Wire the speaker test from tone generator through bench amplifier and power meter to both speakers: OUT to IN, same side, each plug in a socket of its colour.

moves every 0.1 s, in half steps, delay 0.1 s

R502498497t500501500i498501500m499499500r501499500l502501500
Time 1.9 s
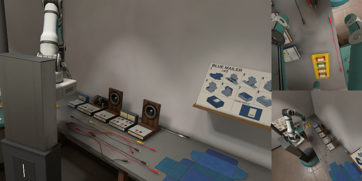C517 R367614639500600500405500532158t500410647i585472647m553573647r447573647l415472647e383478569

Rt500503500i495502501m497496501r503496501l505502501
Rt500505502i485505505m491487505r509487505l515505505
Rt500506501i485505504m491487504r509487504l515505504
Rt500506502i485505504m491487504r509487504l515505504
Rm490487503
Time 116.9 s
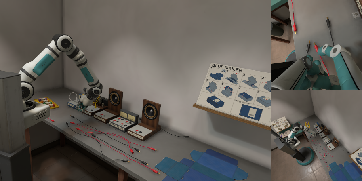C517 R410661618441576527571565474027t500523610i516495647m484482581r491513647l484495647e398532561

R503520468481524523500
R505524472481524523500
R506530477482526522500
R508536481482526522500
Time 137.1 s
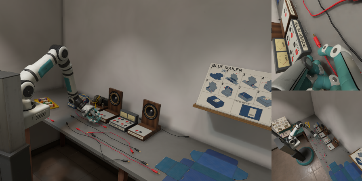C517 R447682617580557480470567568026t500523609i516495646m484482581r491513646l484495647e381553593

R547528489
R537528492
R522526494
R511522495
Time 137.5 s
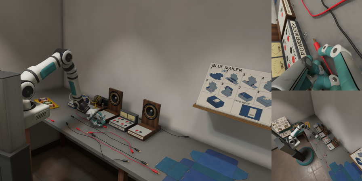C517 R456689616580557480470567568027t500524610i516495646m484482581r491513646l484495647e388558593

R505518496
R504510498
R501506498500502500500r500502501
Ri503504502r501505502
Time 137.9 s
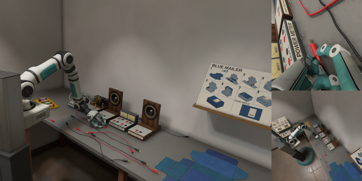C517 R457692615580557480470567568025t500523610i514493646m484482581r490510645l484495647e390562594

Ri505506503r501508504
Ri507508503r502511504
Ri496509499r509498499
Ri488509492r511491492
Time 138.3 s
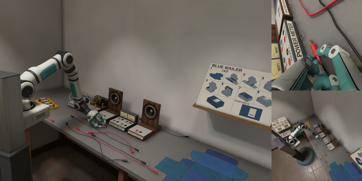C517 R457691615580556479471567568025t500524610i513494647m484482581r491511646l484495647e390562594

Ri489509492
R501504496i496506496r507497495
Ri498507498r507499497
Ri499506498r506500498
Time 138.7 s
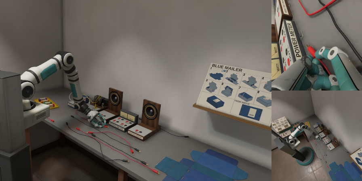C517 R457692615580556479471567568022t500523609i508496644m484482581r494507644l484495647e390562594

Ri499506499
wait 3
Ri488505492r508490492
hold
hold
Rr509492492
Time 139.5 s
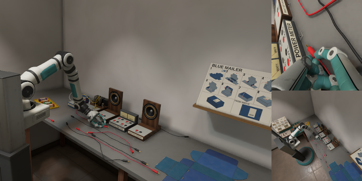C517 R457692615580557479470567568022t500524610i507495644m484482581r493506643l484495647e390562594

Ri490507492
hold
hold
hold
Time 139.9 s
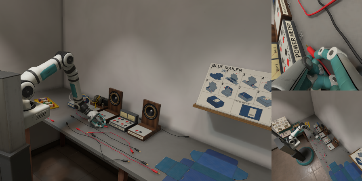C517 R457692615580557479470567568022t500524609i507495643m484482581r493506643l484495647e390562594

hold
R501488498
R501478498502500501500
R500460497508504503500
R501446496513508507500
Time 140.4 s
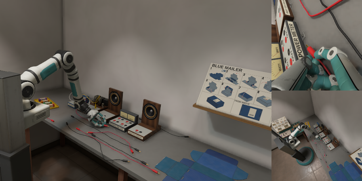C517 R457689615579557480470566569022t500524610i507495644m484482581r493506643l484495647e390560593

R502440494517514510500
R505442493522518513500
R505446493526518516500
R505450493527520517500
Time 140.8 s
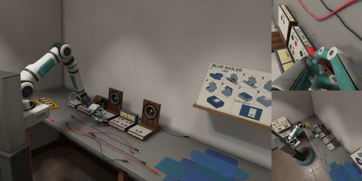C517 R458677614572566481473552581022t500523609i507495644m484482581r493506643l484495647e389548586

R506454495527520517500
R508458496527520517500
R510462497527520517500
R514464500529522518500
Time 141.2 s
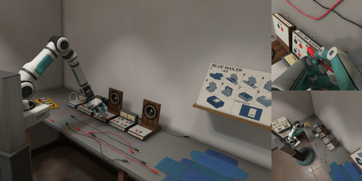C517 R459667614559580487482529594022t500524610i507495644m484482581r493506643l484495647e388535573

R518470506529522518500
R520474510527520517500
R522478511527520517500
R525480513527520517500
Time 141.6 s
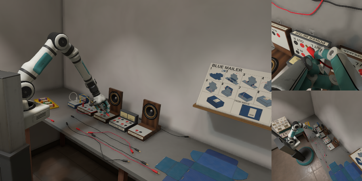C517 R462663616548588495494510599022t500523609i507495644m484482581r493506643l484495647e390531568

R528484515527520517500
R530486517529520518500
R532490518529520518500
R532492520528520515500
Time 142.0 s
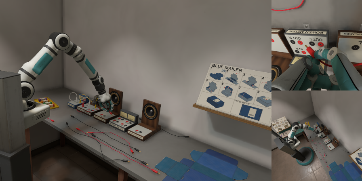C517 R468659620536593507509489599022t500524610i507495644m484482581r493506643l484495647e393530563

R531494522528520515500
R533494523529520518500
R534494522529520518500
R533496523530522517500
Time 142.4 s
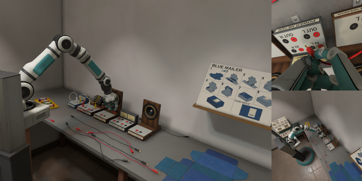C517 R475659625527594522527471592022t500523610i507495644m484482581r493506643l484495647e399533562

R531496525530522517500
R531498525529520518500
R528500523527520517500
R525506520528520515500
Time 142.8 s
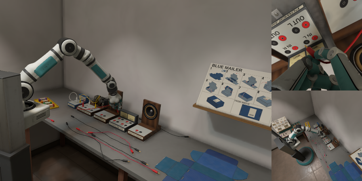C517 R482658631519591538545458579022t500524610i507495644m484482581r493506643l484495647e405537561

R519514518530520517500
R514520515530520517500
R506528512527520517500
R502530511526518516500
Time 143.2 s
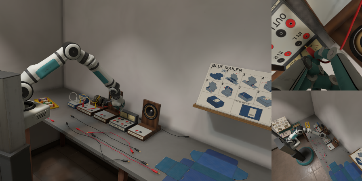C517 R486663636515582555563449559022t500523610i507495644m484481581r493506643l484495647e412544560

R499524509520514510500
R499516504513510507500
R500506500508506503500
hold
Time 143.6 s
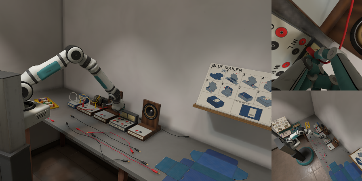C517 R487667638515577562570448548022t500524609i507495644m484482581r493506643l484495647e415547560

R497498498
hold
hold
R497508498499498504500
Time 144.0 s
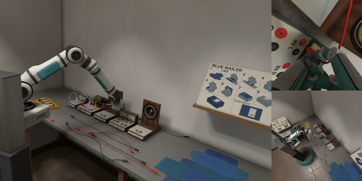C517 R487667638515577562570447547022t500524610i507495644m484481581r493506643l484495647e415548560

R495516497497498508500
R498514499
R503508502499500502500
R503506502
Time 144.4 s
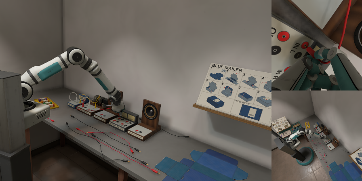C517 R487671638512578561572451549022t500523609i507495644m484482581r493506643l484495647e417551561

R503504502
R502504501
R498504499
hold
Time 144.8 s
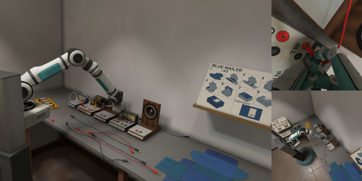C517 R487672638512578561572451549022t500524610i507495644m484482581r493506643l484495647e418552561

R497498498
hold
hold
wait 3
R496498499
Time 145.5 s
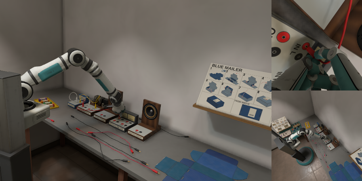C517 R487672638512578561572451549022t500524610i507495644m484482581r493506643l484495647e418552561

hold
hold
hold
R498500499
R498504499
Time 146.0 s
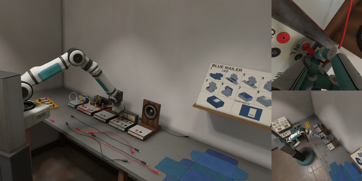C517 R487672638512578561572451549022t500523610i507495644m484482581r494506643l484495647e417552561

R500510497
R498514496
R498516496
R497516493
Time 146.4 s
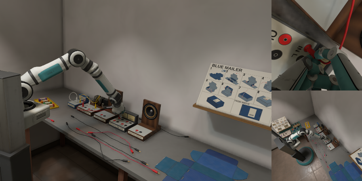C517 R487675638512578561572451549022t500524610i508496644m484482581r495507643l484495647e418553562

R497520493
R496524495
R495522494
R495526494
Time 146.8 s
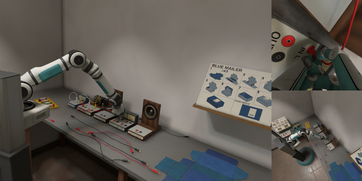C517 R487677637512578562572450549023t500524610i510500644m484481581r497510643l484495647e419555562

R496528495
R495528497
hold
hold
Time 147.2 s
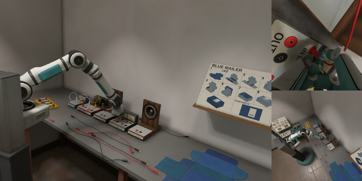C517 R487677637513577562571449548024t500524609i512502644m484482581r498512644l484495647e420555562

R496522499
R496518502
R497510505
R497502508
R498498506
